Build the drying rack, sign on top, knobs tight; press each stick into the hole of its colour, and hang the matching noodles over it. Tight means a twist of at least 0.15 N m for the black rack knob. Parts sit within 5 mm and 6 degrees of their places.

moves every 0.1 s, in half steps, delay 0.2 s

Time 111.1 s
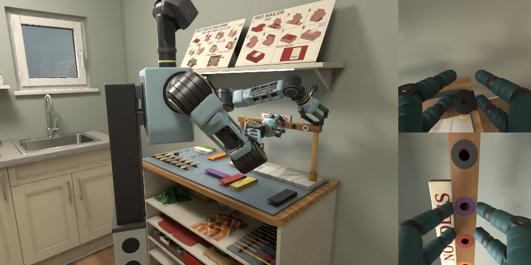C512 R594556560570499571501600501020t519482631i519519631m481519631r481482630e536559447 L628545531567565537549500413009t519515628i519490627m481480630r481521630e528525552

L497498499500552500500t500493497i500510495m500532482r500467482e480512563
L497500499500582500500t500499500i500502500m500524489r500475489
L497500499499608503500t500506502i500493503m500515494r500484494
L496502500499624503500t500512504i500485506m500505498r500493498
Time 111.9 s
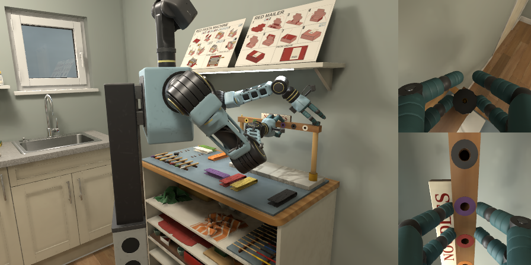C512 R594556560570499571501600500020t519482631i519519631m481519631r481482630e536559447 L627546529568567471460500408021t519522629i519484628m481479630r481522630e520528570

L497494495496548496500t500480490i500529481m500536478r500460477
L496494496499492498500t500500501i500502499m500520491r500477490
L496496500500442500500t500516506i500478509m500497501r500499500
L493498499500404500500t500522507i500470510m500489502r500508501
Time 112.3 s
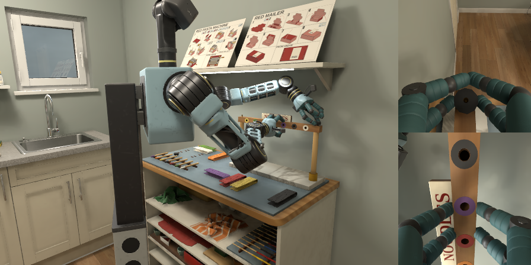C512 R594556560570499571501600500020t519482631i519519631m481519631r481482630e536559447 L628546528549565442424500436000t519509624i519499621m481482629r481521630e524524565

L495498498500382500500t500519505m500488502r500509501e482526518
L497498495499366498500t500510502r500509501
L501498497498360496500i500493501m500496500r500504500
L502494499500370496500t500500499i500498500r500501500
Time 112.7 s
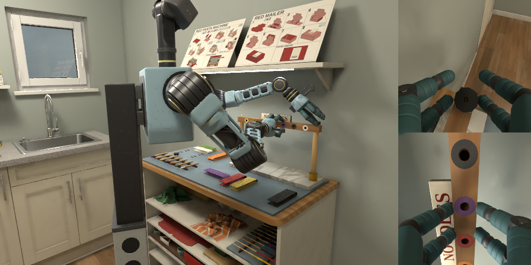C512 R594556560570499571501600500020t519482631i519519631m481519631r481482630e536559447 L627546530571566478470501405039t519529631i519474631m481473631r481528631e520529570

L500494500500392496500t500499500r500499500
L496496500501430497500
Lt500499500i500501500
L496500502503488501500r500499500
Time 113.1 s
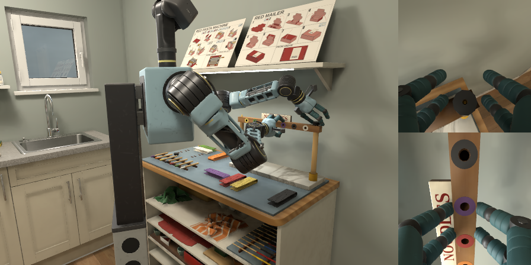C512 R594556560570499571501600501020t519482631i519519631m481519631r481482630e536559447 L628545531570565531541499409044t519530631i519470631m481471631r481530631e527527553

hold
L498500501
Lt500494500i500506500m500505500r500494500
L497502499t500496500i500503500m500503500r500496500
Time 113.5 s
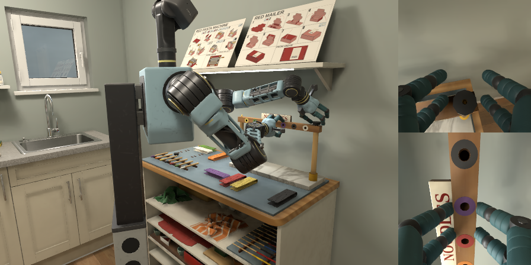C512 R594556560570499571501600500020t519482631i519519631m481519631r481482630e536559447 L628545531567564538549500413042t519529631i519471631m481471631r481529631e528526551

L497502499t500491498i500514497m500514497r500485497
L497502499498502501500t500496500i500504500m500504500r500496500
Lt500496500i500504500m500504500r500495500
L498500501500502500500t500497501i500502501m500498501r500502500
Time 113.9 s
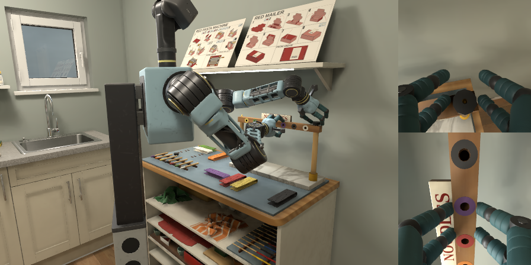C512 R594556560570499571501600500020t519482631i519519631m481519631r481482630e536559447 L627545531567564538549500413028t519522630i519478630m481477630r481522631e528526551

L498500501500504500500t500497501i500503501r500501500
L498500501500518500500t500490497i500516495m500517495r500482494
L499500498500534500500t500478490i500533483m500536483r500463482e486508545
L498500501500546500500t500474486i500537476m500542476r500457475
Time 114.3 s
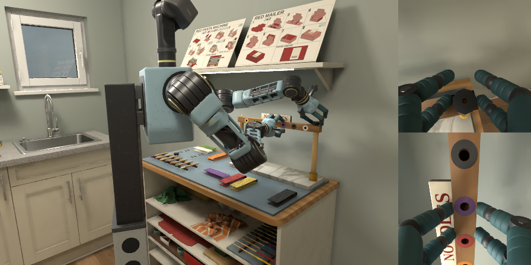C512 R594556560570499571501600501020t519482631i519519631m481519631r481482630e536559447 L627545531567565536547500412021t519519631i519481631m481476631r481524631e528527553

L498500501500550500500t500486493i500521487m500535482r500464481
L498500501500550500500t500511505i500485507m500503501r500497501
L500498500500550500500i500484507m500503501
L499500498500550500500t500511504m500504501r500495500
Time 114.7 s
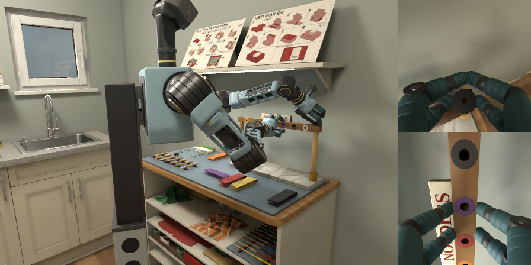C512 R594556560570499571501600500020t519482631i519519631m481519631r481482630e536559447 L627545530574565517523500403000t519507627i519497624m481480630r481520631e524529562

L499500498500550500500t500505501r500494499
L499500498500552500500m500506499r500493498
L500500500500552500500m500507499r500493498e486496527
L500500500500550500500r500492498
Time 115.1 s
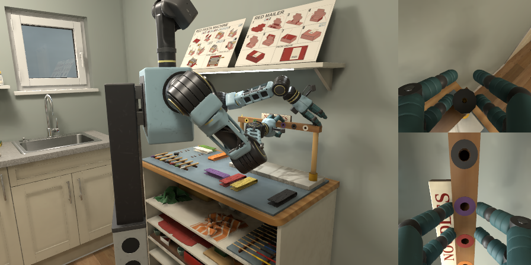C512 R594556560570499571501600500020t519482631i519519631m481519631r481482630e536559447 L627545530576565495493501400020t519519631i519483631m481479632r481521632e521530569

L500498500500550500500t500499500i500501500m500508498r500491498
L499498498497550499500m500509498r500491497
L497498499497548499500r500489497
L496500500499534498500m500510497r500489496
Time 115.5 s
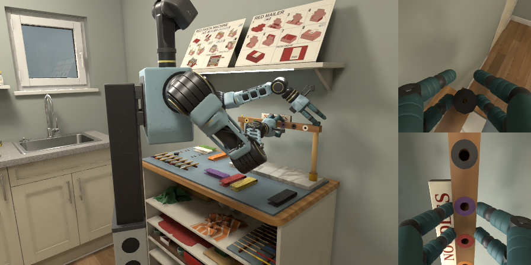C512 R594556560570499571501600501020t519482631i519519631m481519631r481482630e536559447 L628545529571565472463501407020t519518631i519482631m481479632r481522633e520529571

Lr500488496
hold
L496498502501502502500m500509497r500487495
Lm500510496
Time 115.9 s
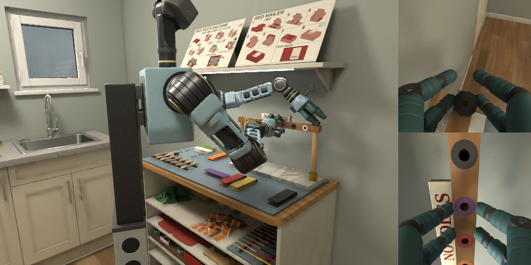C512 R594556560570499571501600501020t519482631i519519631m481519631r481482630e536559447 L628545528565564459446500416019t519518631i519483631m481481632r481521632e520529571

Lr500486494
Lr500485494
Lt500506500i500494500m500504497r500491495
L492498502503496501500t500511500i500488500m500497498r500498496
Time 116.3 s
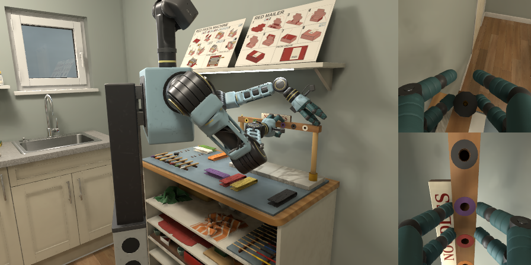C512 R594556560570499571501600501020t519482631i519519631m481519631r481482630e536559447 L628545528565564459446500416019t519518631i519483631m481481631r481521632e520529571

L488498504504488500500m500495498r500499496
L489498505504468500500t500507500m500495498r500501496
L493500504503446501500m500496499r500502498
L497502499501424502500m500496500r500503499
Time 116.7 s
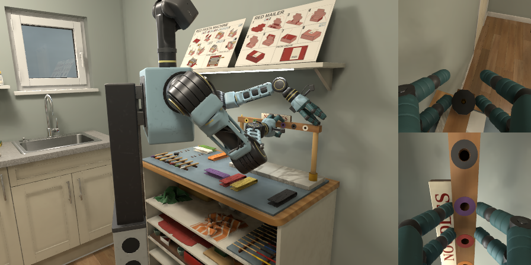C512 R594556560570499571501600500020t519482631i519519631m481519631r481482630e536559447 L627545529568565464452501412040t519528631i519472631m481476630r481522629e519529572

L501500497501408502500m500496501r500505502
L501498497500400500500m500497502r500506503e534488438
L500496500501398497500i500501500r500504503
L498496501501408497500t500495499i500509498m500507499r500494500
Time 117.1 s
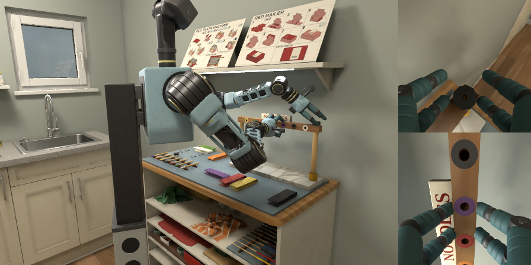C512 R594556560570499571501600500020t519482631i519519631m481519631r481482630e536559447 L627546530575566501500501400042t519529631i519471631m481472630r481526629e522529567

L498496501502424499500t500495500i500505500m500504500r500497501
L497498499502450499500t500493500i500506500m500507500r500494500
Lt500489497i500516495m500516495r500484495
Lt500479491i500533484m500533485r500466484
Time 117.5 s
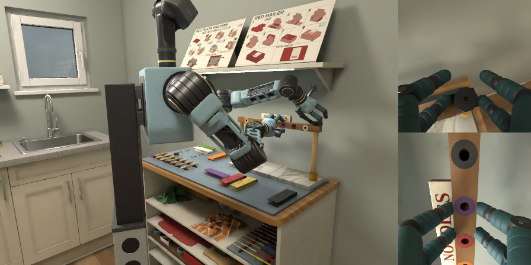C512 R594556560570499571501600501020t519482631i519519631m481519631r481482630e536559447 L627545531567565535546501411032t519524631i519476631m481475631r481525631e528526553

L497500504500500500500t500472485i500542472m500542472r500456471
L498498501500502500500t500479489i500531478m500540474r500457472
L497498499500506500500t500490495i500515490m500536478r500460476
L497498499500520500500t500496499i500506497m500528486r500467484
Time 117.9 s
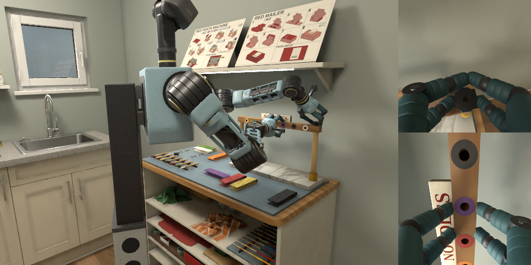C512 R594556560570499571501600500020t519482631i519519631m481519631r481482630e536559447 L627545531566565538549501413000t519509625i519499621m481482629r481522630e528526552

L497498499500534500500t500502501i500498501m500520491r500476489e486508545
L498498501500546500500t500508503i500490504m500511496r500485495
L498498501500550500500t500514505i500482507m500501500r500495499
L498498501500552500500t500511504i500485506m500503500r500493499
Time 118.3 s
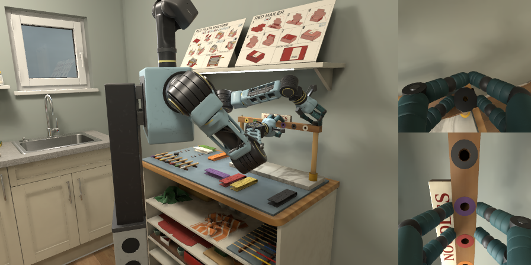C512 R594556560570499571501600501020t519482631i519519631m481519631r481482630e536559447 L627545531571565527534501406000t519512626i519497623m481481629r481522630e526527558

L499498498500552500500t500495498i500506497m500519492r500477491
L499500498500552500500t500478489i500528483m500535480r500463479
L502500499500552500500t500474486i500534477m500540474r500459473e481500538
L502498499500552500500t500484491i500523484
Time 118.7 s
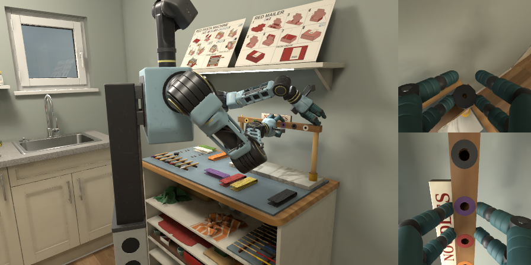C512 R594556560570499571501600500020t519482631i519519631m481519631r481482630e536559447 L626545530576565504504501400002t519512626i519494624m481481629r481519630e522529567

L501498497499552498500t500494497i500510494m500532482r500466480
L503498496499552498500t500500501i500501500m500524489r500474487
L503498496499552498500t500506503i500493504m500515495r500483493
L502498495499552498500t500511504i500485506m500506499r500492497
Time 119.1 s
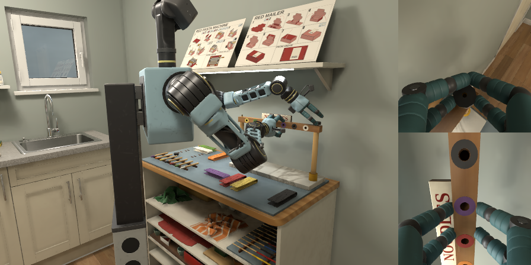C512 R594556560570499571501600500020t519482631i519519631m481519631r481482630e536559447 L626545530573565481474501403000t519510625i519499621m481482628r481519630e519529572

L502498495499550498500t500516505i500477508m500496502r500502500
L501498493499536498500t500503501i500495502m500510497r500487495
Lt500494498i500507497m500516495r500482493
Lm500516495r500483494
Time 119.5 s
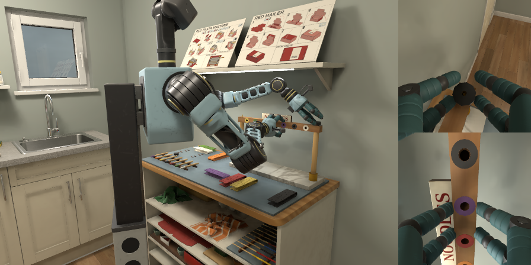C512 R594556560570499571501600500020t519482631i519519631m481519631r481482630e536559447 L626545530566565462449501414024t519523630i519483628m481479629r481521630e519529572

Lt500490497i500513495m500521493r500480492
Lm500522492r500479492
Lt500495498i500507498m500523491r500478491
Lt500496499i500505499m500524491r500477491
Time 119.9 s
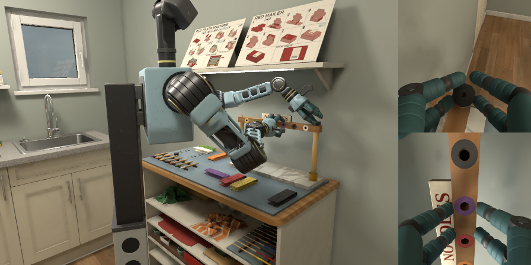C512 R594556560571499571501600500020t519482631i519519631m481519631r481482630e536559447 L626545529565565460446501416000t519511626i519496623m481480629r481519630e519529572

L504500494t500496499i500505499m500524490r500477490
L509500491498498501500t500501501i500499502m500518494r500483494
L516500488498492501500t500511503i500485505m500504499r500497499
L515500486498472501500t500518504i500474506m500493501r500509501
L512500488499450498500t500517504i500475506m500491502r500510502
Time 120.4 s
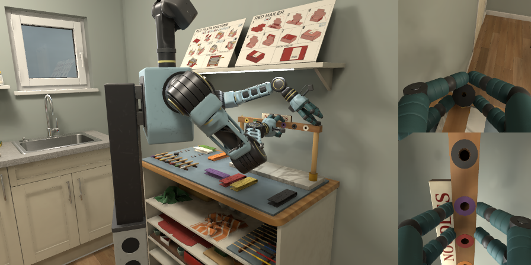C512 R594556560571499571501600500021t519482631i519519631m481519631r481482630e537559447 L627545530565565461448501415001t519512627i519495625m481480630r481519630e520528572

L505502493500426500500m500490501r500510501
L499500498500410500500m500494501r500506501
L498498501499400498500t500501500m500498500r500502500e529490446
L500496500501396497500t500499500i500501500r500499500
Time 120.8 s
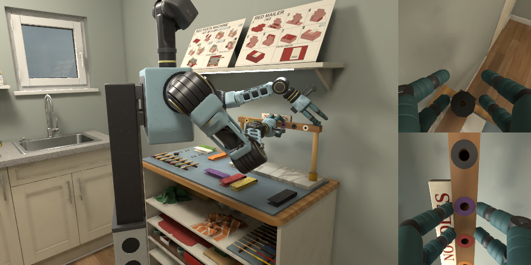C512 R594556560570499571501600500020t519482631i519519631m481519631r481482630e536559447 L628546529574566487483501402041t519529631i519472631m481471631r481529631e521529569

L500496500501406497500t500495499i500508499m500507499r500492499
L497496499502420499500t500496500i500504500m500504500r500496500
L496498500502448499500t500492500i500505500m500509500r500492500
Lt500489497i500516495m500516496r500484495
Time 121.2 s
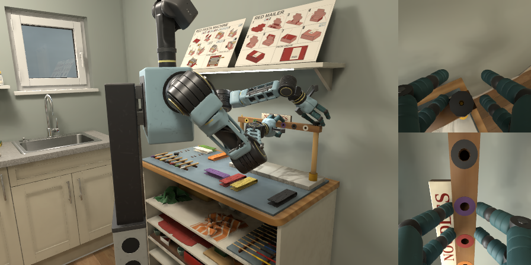C512 R594556560570499571501600501020t519482631i519519631m481519631r481482630e536559447 L629545530570565529538500408034t519526631i519475631m481474631r481525631e527526555

Lt500478491i500533485m500533485r500468485
Rr500546461 L498500501500500500500t500471484i500543471m500545471r500458472
Lt500479488i500531478m500542473r500461474
L499498498500504500500t500491495i500515490m500537478r500466479
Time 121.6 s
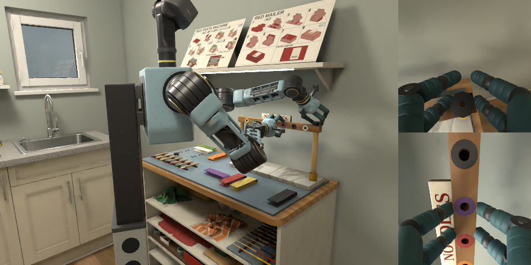C512 R594556560571499571501600501020t519482631i519519631m481519631r481482630e536559447 L628545530567565537548500412000t519508625i519498623m481479630r481518629e529525551

L498498496500518500500t500497499i500506497m500529486r500473487
L498498496500534500500t500503501i500498501m500520492r500482492e488506544
L497498499500544500500t500509504i500489505m500511497r500491497
L497498499500550500500t500514505i500480507m500501500r500501500
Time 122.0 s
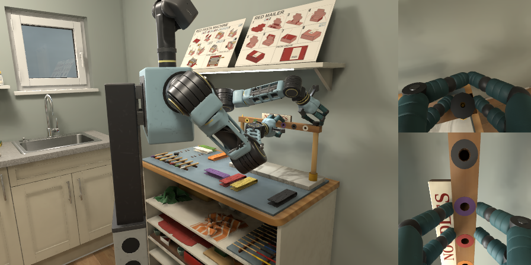C512 R594556560571499571501600501020t519482631i519519631m481519631r481482630e536559447 L628545530570565531540501409000t519510626i519498623m481479630r481518629e528525554

L499498498500552500500t500510503i500485505m500504499r500498499
L501498497500552500500t500495498i500505497m500520493r500483493
L501500497500550500500t500480491i500527485m500536482r500468483
L499500498498550501500t500474486i500536476m500544473r500460474
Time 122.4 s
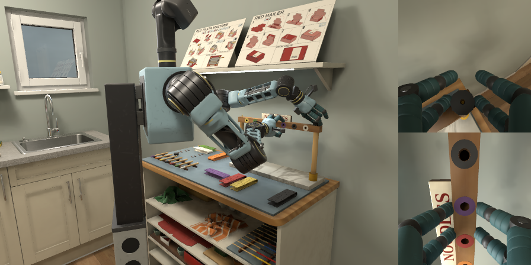C512 R594556560571499571501600500020t519482631i519519631m481519631r481482630e536559447 L628545529576565510512501401020t519520629i519484628m481477630r481519630e524527564

L499500498497552499500t500482490i500526482m500543473
L498500501500552500500t500491496i500512493m500536480r500466480
L498498501500552500500t500498499i500504498m500527487r500474486e490494521
L496498502500550500500t500504501i500496502m500518493r500482492
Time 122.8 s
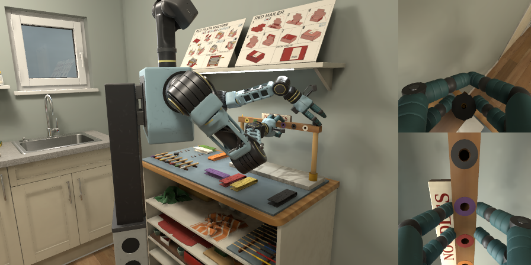C512 R594556560571499571501600501020t519482631i519519631m481519631r481482630e536559447 L629545528575565486481501402000t519509625i519499621m481481629r481518629e521529569

L496498502500550500500t500510504i500488506m500508498r500491497
L496500502500550500500t500515505i500479508m500498501r500501500
L495500503500536500500t500510504i500485506m500501500r500497499
L495500503498520501500t500494497i500507496m500517493r500480491
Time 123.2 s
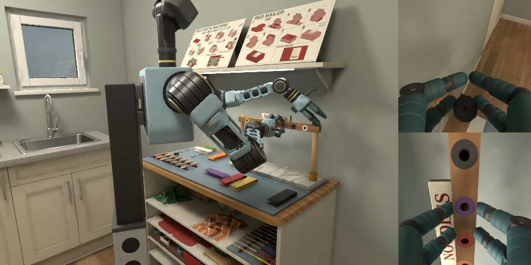C512 R594556560571499571501600501020t519482631i519519631m481519631r481482630e536559447 L629545527568565465453501412012t519518629i519490626m481481629r481520630e521527570

Lt500477490i500529483m500534482r500464480
Lt500473485i500536475m500541473r500458472
Lt500482491i500525483m500540474r500460473
Lt500492496i500512493m500534480r500466479
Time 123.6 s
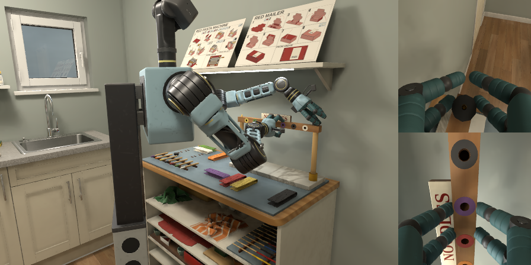C512 R594556560570499571501600501020t519482631i519519631m481519631r481482630e536559447 L629545527564564458445500416000t519509625i519499621m481481630r481518630e521527570

L494500505501508502500t500498499i500503499m500525487r500473486
L494500505501520502500t500504502i500495503m500517493r500482492
L496500504501528502500t500510504i500487506m500507498r500491497
L496500504501530502500t500515505i500479508m500497501r500501500
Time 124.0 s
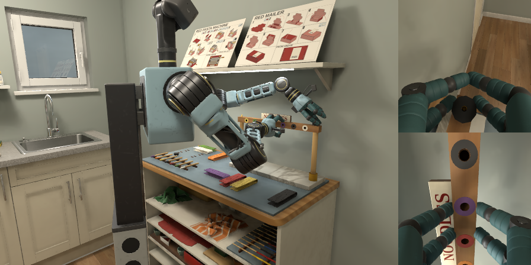C512 R594556560570499571501600501020t519482631i519519631m481519631r481482630e536559447 L628545527562564455441500419000t519510625i519498622m481482629r481518630e521527569

L496500504503530501500t500510504i500485506m500501500r500497499
L495500503503532501500t500494498i500507497m500517493r500481492
L496500502500532500500t500478490i500529483m500534482r500466481
L496500502500530500500t500473486i500537475m500540474r500459473
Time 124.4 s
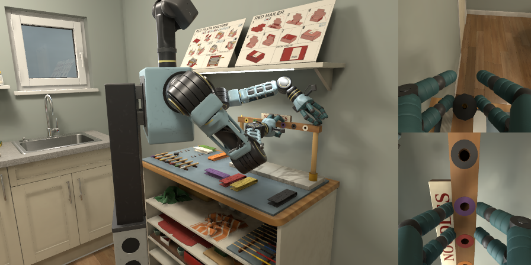C512 R594556560570499571501600500020t519482631i519519631m481519631r481482630e536559447 L628545527553565445427501431022t519521630i519483629m481481630r481520630e524524565

L496500502500522500500t500487493i500520487m500530483r500467481
Lt500507503i500492504m500509496r500488495
L493500504501506502500t500520506i500473509m500490502r500507500
L493500504t500522506i500470509m500487502r500510501
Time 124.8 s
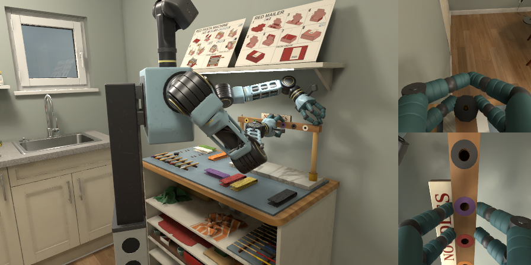C512 R594556560570499571501600501020t519482631i519519631m481519631r481482630e536559447 L628545527545564438418501442000t519510625i519499621m481484629r481519630e527520559

Lt500516504i500476507m500485503r500511501
Lm500491502
Lm500497500r500503500
Li500499500r500499500
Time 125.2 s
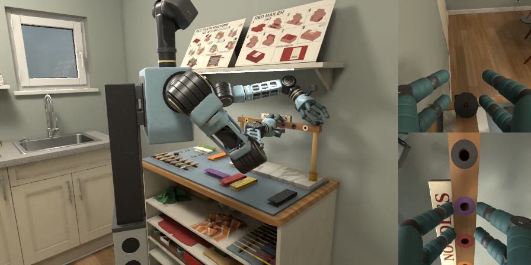C512 R594556560570499571501600500020t519482631i519519631m481519631r481482630e536559447 L628545527544564437418500443043t519530631i519471631m481470631r481530631e527519559

Lt500499500m500501500r500499500
Lr500499500
hold
Lt500499500i500501500
hold
hold
L496498497
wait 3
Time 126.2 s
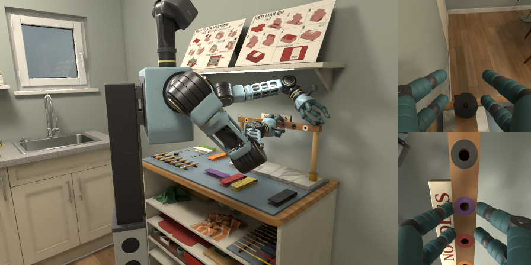C512 R594556560570499571501600500020t519482631i519519631m481519631r481482630e536559447 L628545527543565437418500443042t519529631i519471631m481471631r481530631e528519559

L494488496
L492476493
L482470486
L473472477
L460484468
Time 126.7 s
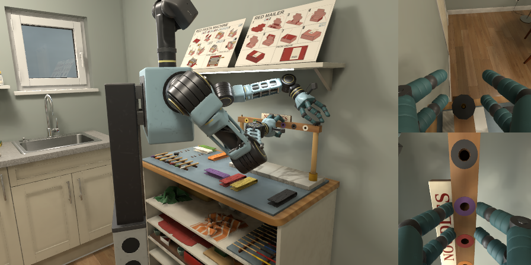C512 R594556560570499571501600500020t519482631i519519631m481519631r481482630e536559447 L627542526544565437418500443042t519529631i519471631m481471631r481530631e527519560

L453492463e476532541
L446496467496502500500
L438492479489500501500
L428484513476498501500
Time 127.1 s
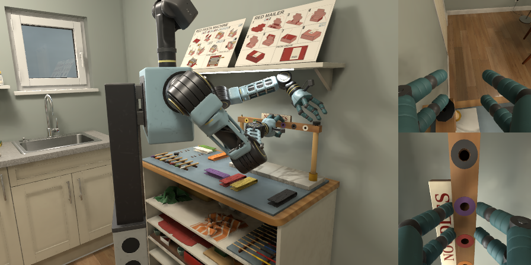C512 R594556560570499571501600500020t519482631i519519631m481519631r481482630e536559447 L619540521544565437418500443042t519529631i519471631m481471631r481530631e523525568

L419474549463494502500
L408466585451492504500
L401462607445490505500
L393462617443490506500e378548578
